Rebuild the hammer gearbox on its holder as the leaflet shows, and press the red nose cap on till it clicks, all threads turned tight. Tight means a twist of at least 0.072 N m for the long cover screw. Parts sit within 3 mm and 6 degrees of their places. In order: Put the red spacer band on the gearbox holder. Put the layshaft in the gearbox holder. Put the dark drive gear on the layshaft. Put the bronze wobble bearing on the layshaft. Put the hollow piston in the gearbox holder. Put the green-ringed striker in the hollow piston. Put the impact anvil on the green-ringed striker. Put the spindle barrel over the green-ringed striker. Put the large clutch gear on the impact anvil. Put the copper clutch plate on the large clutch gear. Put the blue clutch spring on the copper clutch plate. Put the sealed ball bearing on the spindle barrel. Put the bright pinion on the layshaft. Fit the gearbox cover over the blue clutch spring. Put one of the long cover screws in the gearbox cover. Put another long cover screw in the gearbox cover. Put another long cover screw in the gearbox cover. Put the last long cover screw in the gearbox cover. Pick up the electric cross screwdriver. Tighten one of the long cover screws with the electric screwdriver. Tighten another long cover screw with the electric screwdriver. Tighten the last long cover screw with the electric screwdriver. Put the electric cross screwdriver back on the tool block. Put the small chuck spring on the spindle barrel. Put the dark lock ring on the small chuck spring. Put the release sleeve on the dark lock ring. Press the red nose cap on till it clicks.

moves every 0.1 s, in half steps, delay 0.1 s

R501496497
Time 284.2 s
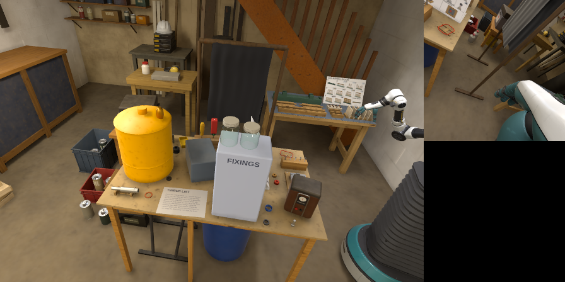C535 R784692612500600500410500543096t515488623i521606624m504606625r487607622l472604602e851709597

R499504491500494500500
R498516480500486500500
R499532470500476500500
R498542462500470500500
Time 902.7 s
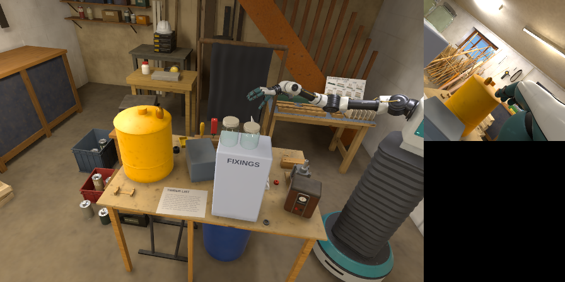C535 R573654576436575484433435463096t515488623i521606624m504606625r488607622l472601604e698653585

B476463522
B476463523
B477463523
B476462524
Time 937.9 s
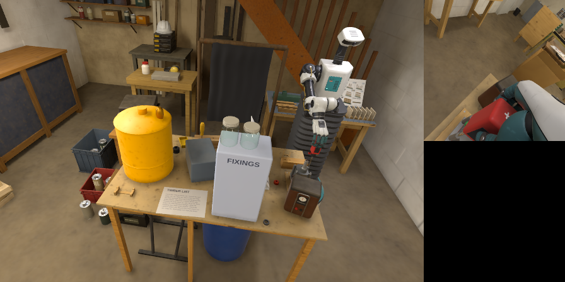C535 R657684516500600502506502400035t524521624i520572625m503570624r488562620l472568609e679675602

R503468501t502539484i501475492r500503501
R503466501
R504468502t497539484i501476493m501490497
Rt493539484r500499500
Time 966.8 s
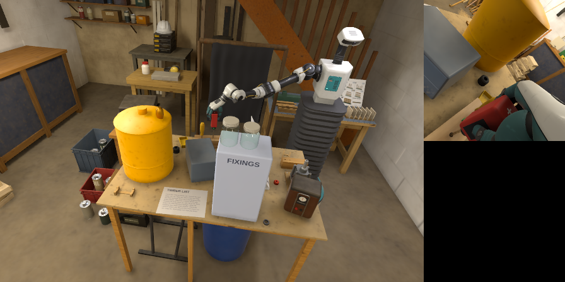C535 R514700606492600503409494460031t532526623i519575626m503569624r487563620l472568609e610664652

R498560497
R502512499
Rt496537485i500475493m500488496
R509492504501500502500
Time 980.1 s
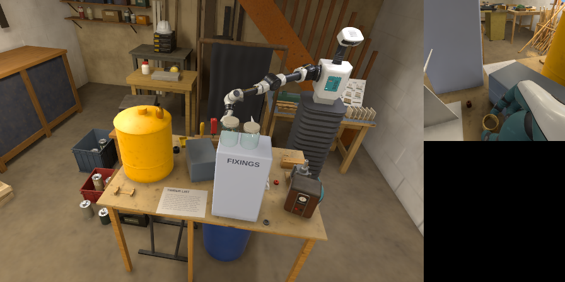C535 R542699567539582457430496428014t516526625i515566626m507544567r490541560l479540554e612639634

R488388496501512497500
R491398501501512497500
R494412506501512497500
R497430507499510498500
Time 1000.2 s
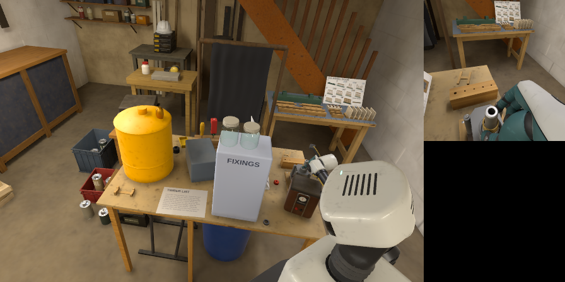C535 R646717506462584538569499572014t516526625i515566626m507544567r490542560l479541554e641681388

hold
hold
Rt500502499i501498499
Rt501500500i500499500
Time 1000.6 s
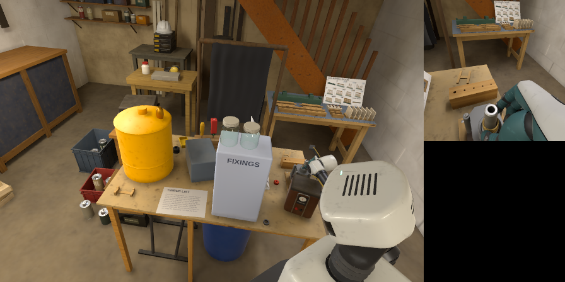C535 R647717506462584538569499572014t516526625i515566626m507544567r490542560l479541554e641682388

Rt500498500i500502500
Rt500496500i500504500
Rt500493500i500508500m500500502r500499502l500500501
Rt500496500i500506500m500499503r500498503l500499503
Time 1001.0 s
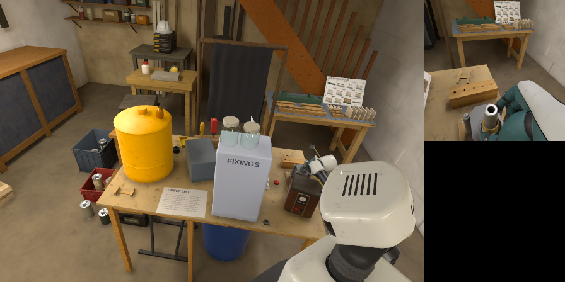C535 R647717506462584538569499572018t516523625i515569626m507544568r490542560l479541554e641682388

Ri500503500m500500505r500498503l500499504
Rt499501500r500499503l501499503
R498486497m499501503l500500502
R498468497i500499500r500500502
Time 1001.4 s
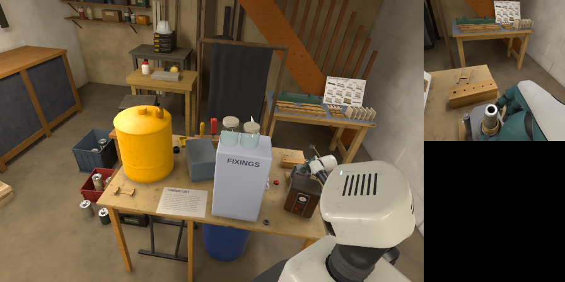C535 R647717506462584538569499572023t515520625i515573626m507543573r490539564l479539558e641682388

R498448497l500500501
R501432497m500500501r500501501
R500432496r500501501
R498440497
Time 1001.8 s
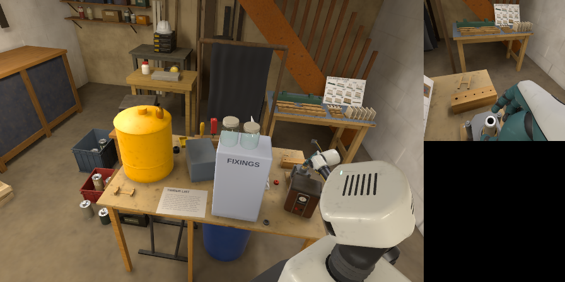C535 R647707506462584538569499572023t515520625i515573626m506544574r490540565l478539559e644679388

R498460497
R499478498
hold
hold
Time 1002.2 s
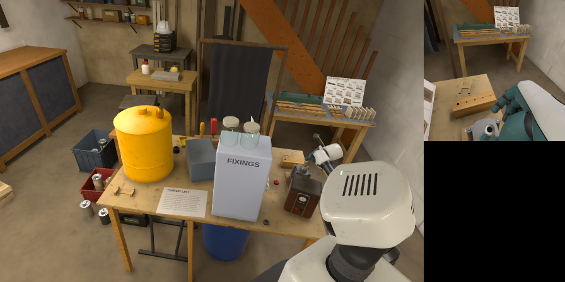C535 R647700506462584538569499572023t515520625i515573626m506544574r490540566l478539559e646676389

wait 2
Rt500497501i500505501
Rt500487501i499515501
Rt500476500i500524500
Rt500473498i500524498
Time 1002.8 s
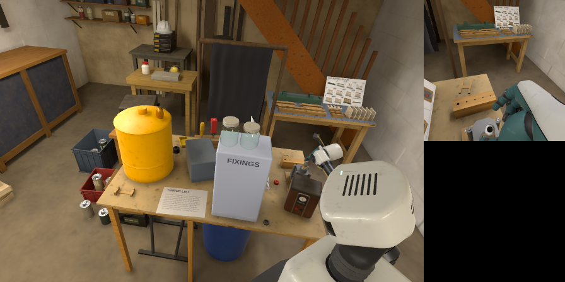C535 R647700506462584538569499572036t515513626i515584627m506544574r490540566l478539559e646676389

Rt501480497i501517497
Rt500490498
hold
hold
R474496488500494496500t500506501i500495501
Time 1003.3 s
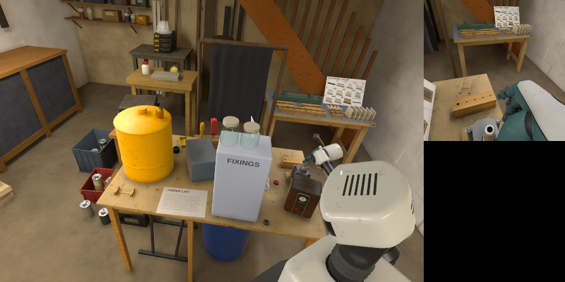C535 R647701506462584538569499572071t515488623i515605624m506544574r490540566l478539559e646676389

R449496477500486493500t500515501i500489501
R425498463500478493500t500515499i499486501
R410500454499474491500t500512495i500487494
R404506445498472492500t500510488i500487487
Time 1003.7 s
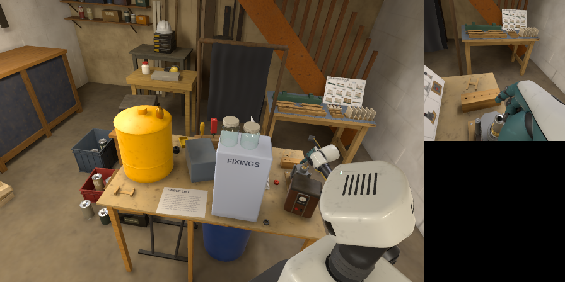C535 R638701502462586535563496578052t515502624i515594625m506544574r490540566l478539559e647678386

R406510440499472494500t501511484i501489483
R411512437498474497500t500505491i500497493
R413514433497474499500t500504494i500498495
R419516427496476500500t500502499i500499501m500500499
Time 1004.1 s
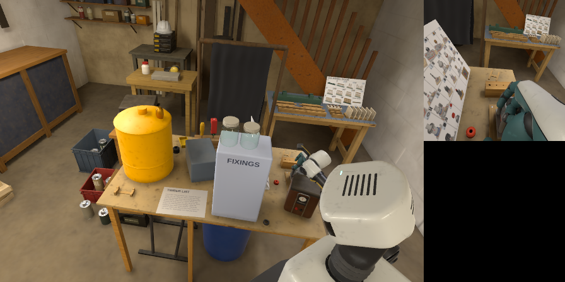C535 R618703490461588527547494588032t516514609i516579610m506544574r490540566l478539559e650683380

R422516423496476500500t500502498i500498497m500499500
R424514420496476500500t500502500i500499500m500500499
R428512417496476500500t500499500i500501500m500500501
R431512415494476501500t500501500i500499500m500500499
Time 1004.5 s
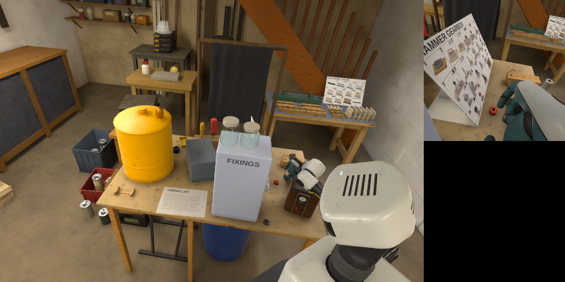C535 R602707474458589518531496595029t516517608i516577608m506543574r490540566l478539559e653686373

R434516413493476504500t500504499i500496499m500500497r500500497l501500498
R441524412494480506500t501505499i501495499
R447538415495482508500t501505498i501495497m500500497r500500497l501500497
R462560432496488509500t500497499i500503499m500500503r500500502l500500502
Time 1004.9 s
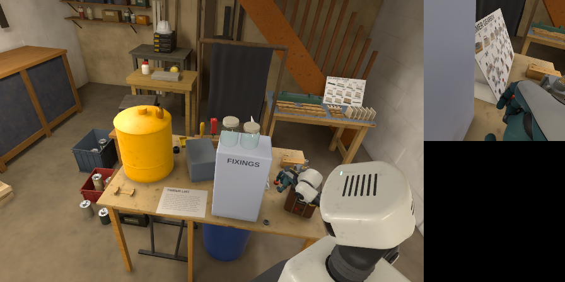C535 R589711456454588507516500599024t516520607i516574608m506544571r490540564l479539558e655689365

R476584449499494510500r500500502l500500502
R491600461499500510500t499495501r500500502
R501606467500504507500r500500501l500500501
R506604471503506505500t500499500
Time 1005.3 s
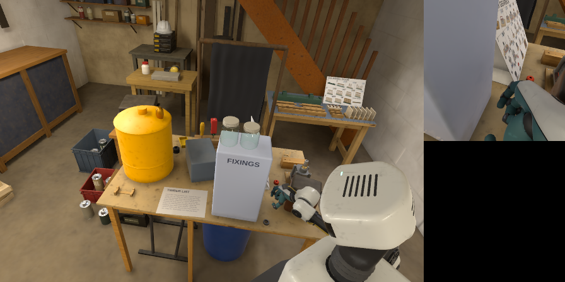C535 R584727444448585504511502599028t516517607i516577607m506543574r490540565l479539559e651699351

R507600468504506502500
R504582472503504501500
R503562477502504499500
R501532490
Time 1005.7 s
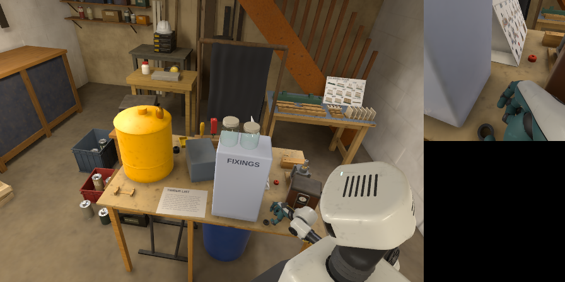C535 R585748438446584507514501599029t516516607i516577607m506544574r490540566l479539560e644706337

hold
hold
hold
hold
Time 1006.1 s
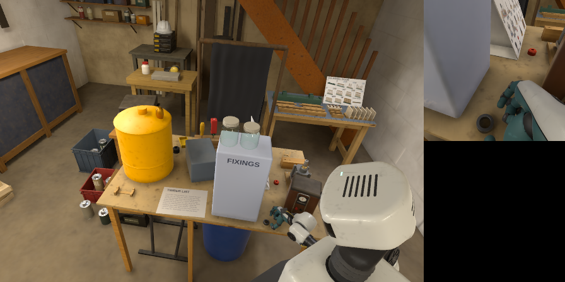C535 R586752436446584508515501599029t516516607i516577607m506544574r490540566l479539560e642707335

hold
hold
R498498504
hold
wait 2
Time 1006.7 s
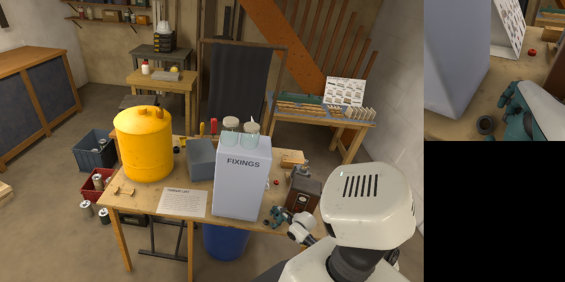C535 R586752437446584508515501599029t516516607i516577607m506544574r490540566l479539560e642707335

R489512502
R480526502503500501500
R476532503
R479528503
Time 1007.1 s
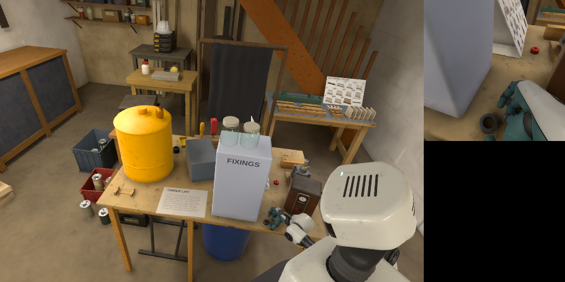C535 R583756437446584509515500599029t516516607i516577607m506544574r490540566l479539560e638709335

R488516503
R496504500
hold
hold
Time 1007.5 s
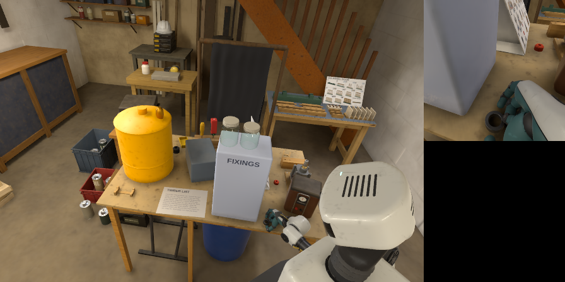C535 R581759438446584509515499599029t516516607i516577607m506544574r490540566l479539560e633711335

R497498499
hold
hold
hold
hold
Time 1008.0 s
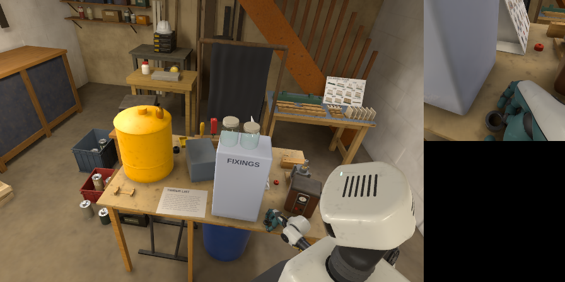C535 R581759438446584509515499599029t516516607i516577607m506544574r490540566l479539560e633711334

Rt500505500i500495501
hold
Ri501495500
Rt501503500i501495500
Ri501495500
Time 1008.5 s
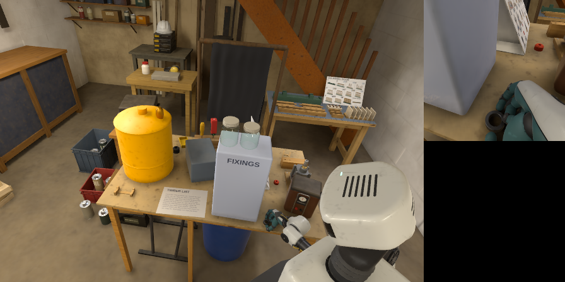C535 R581759438446584509515499599022t516521607i517572608m506544574r490540566l479539560e633711334

Ri500495500
Rt500503500i500495500
Rt500504500i500495500
Rt500500499i500498499
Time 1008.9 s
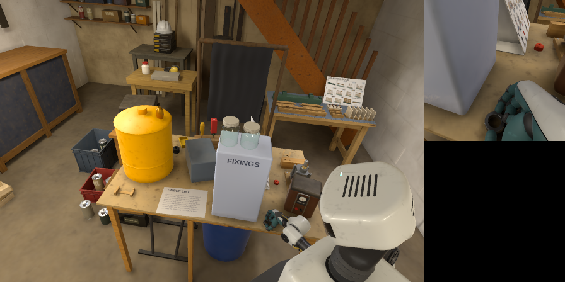C535 R581759438446584509515499599017t517523607i517566608m506544574r490540566l479539560e633711334

R499500498t500503498i501496497m500500498r500500499l500500499
Rt500506497i501493496m500500497r500500497l501500497
Rt500507498m500500497
R498492501t500506498m500500497r500500497l501501497
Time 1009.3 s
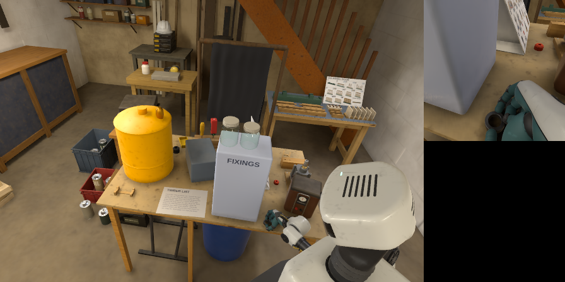C535 R581759438446584509515499599015t517525606i517566607m506544572r490540564l479539558e633711334

R498482501m500500497r500500497l501500498
R497476499m500500497l500500498
R497474499m500500497r500500497l500500498
R497478499
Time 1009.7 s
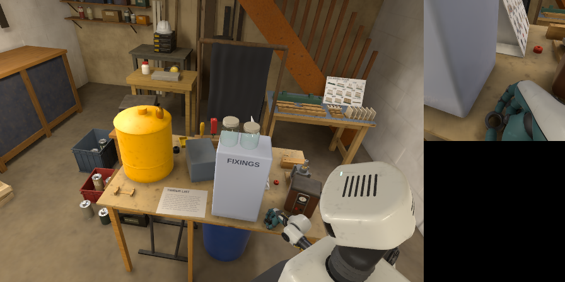C535 R582756438446584509516500599015t517525607i517567608m506544568r490540561l479540555e634710334

Ri501492497m500500497r500501497l500501498
hold
Rm500500497l500501498
Rm500501498r500501499
R498492501
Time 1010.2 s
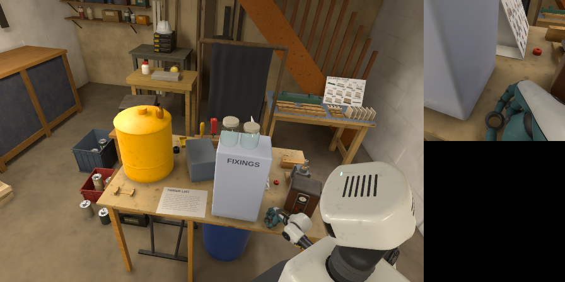C535 R581754438446584509516500599015t517525607i517567608m506544564r490541558l479541552e635710335

R500472507500504500500
R501446513500510500500r499501499l500501499
R502418520499516498500
R503400524499518498500
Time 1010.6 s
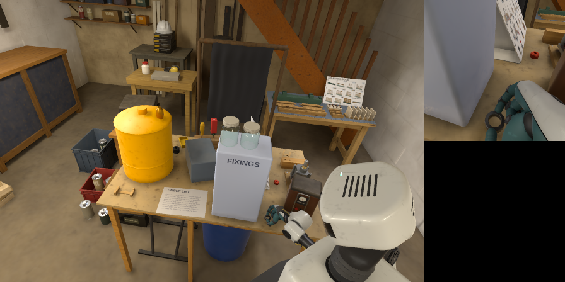C535 R582749439446584511519499598015t517525607i517567608m506545563r490542557l478541551e636709336

R503392528500520500500
R506392529500520500500
R508392530500520500500
R513394534500520500500
